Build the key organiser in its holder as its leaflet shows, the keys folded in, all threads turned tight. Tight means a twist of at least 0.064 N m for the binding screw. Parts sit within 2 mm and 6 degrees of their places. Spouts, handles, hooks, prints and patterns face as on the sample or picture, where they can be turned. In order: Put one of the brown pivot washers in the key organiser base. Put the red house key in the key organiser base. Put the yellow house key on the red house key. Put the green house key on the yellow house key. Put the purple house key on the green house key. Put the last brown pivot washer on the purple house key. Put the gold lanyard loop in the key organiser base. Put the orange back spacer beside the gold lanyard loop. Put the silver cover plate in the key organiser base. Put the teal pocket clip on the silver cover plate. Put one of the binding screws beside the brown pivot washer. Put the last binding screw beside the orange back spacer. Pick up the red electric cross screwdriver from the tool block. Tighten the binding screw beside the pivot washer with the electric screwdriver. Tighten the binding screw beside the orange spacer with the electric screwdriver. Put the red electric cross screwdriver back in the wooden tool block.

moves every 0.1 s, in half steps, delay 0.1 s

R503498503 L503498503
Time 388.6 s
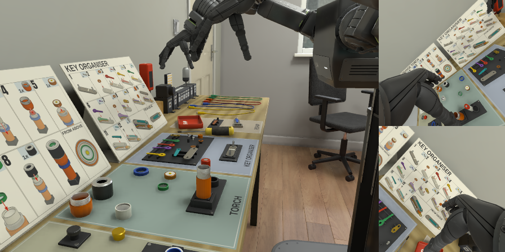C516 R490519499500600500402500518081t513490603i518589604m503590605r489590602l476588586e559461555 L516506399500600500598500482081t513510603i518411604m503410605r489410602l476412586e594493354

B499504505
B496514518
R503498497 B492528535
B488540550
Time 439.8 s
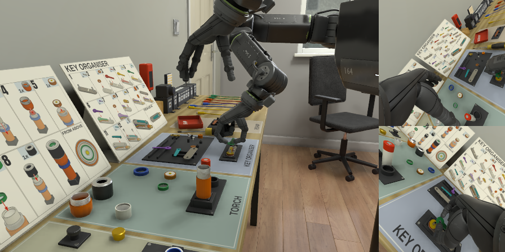C516 R527568443500600498401500514007t515524591i515552592m506537556r492535550l482534545e541488506 L510516403500600500580500440081t513510603i518411604m503410605r489410602l476412586e583461338

R500516497e497490475
R501512499e499490479
R501510501e499488484
R501508501e499486487
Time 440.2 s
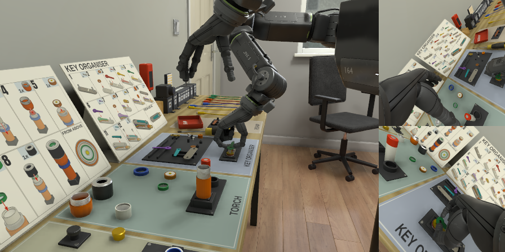C516 R527570442500600499401500513007t515524591i515552592m506537556r492535550l482534545e541487503 L510516403500600500580500440081t513510603i518411604m503410605r489410602l476412586e583461338

R500506503e499486490
R500508503e499492493
R501508501
R503510500
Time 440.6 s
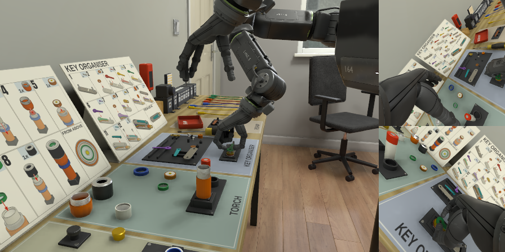C516 R527572442500600499401501513007t515524591i515552592m506537556r492535550l482534545e541485501 L510516403500600500580500440081t513510603i518411604m503410605r489410602l476412586e582461338

R503508500
R501506501
hold
hold
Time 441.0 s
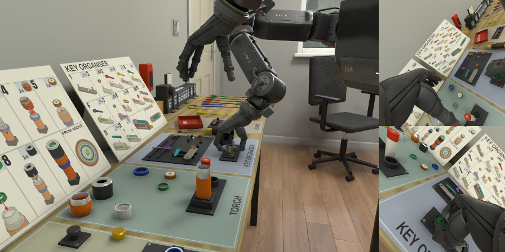C516 R527573442500600499401501513007t515524591i515552592m506537556r492535550l482534545e541486501 L510516403500600500580500440081t513510603i518411604m503410605r489410602l476412586e582461338

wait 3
Rt500502499i500498499
Rt500501500i500499500
Rt500499500i500501500
Rt500498500i500502500
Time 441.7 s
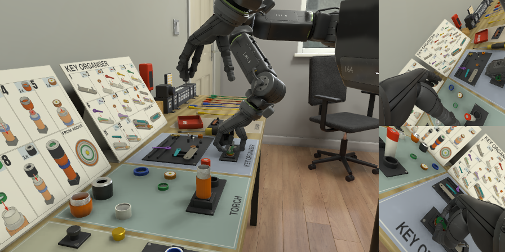C516 R527573442500600499401501513007t515524591i515552592m506537556r492535550l482534545e541486501 L510516403500600500580500440081t513510603i518411604m503410605r489410602l476412586e582461338

Rt500497500i500503500
Ri499505500m500500503r500500502l500500501
Rm500500504
Rm500500505
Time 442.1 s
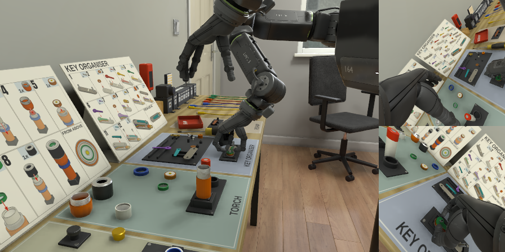C516 R527573442500600499401501513013t515522591i514557592m506537558r492535551l482534546e541486501 L510516403500600500580500440081t513510603i518411604m503410605r489410602l476412586e582461338

Rr500500502l500500501
Rm500500502l500500501
Rr500500502l500500501
Rm500500501r500500502l500500501
Rr500499502l501499503
hold
